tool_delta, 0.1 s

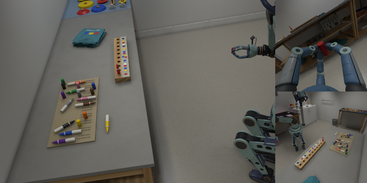R 531 1044 1568, -98 0 18, 10 84 53, 16, tips 0 -15 144, 20 11 147, -10 2 143. Base. Camera 1720, -9 64 76, 99 13 0

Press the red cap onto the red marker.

R501499500500500500485t500502498i486492494m506503498 B500500500
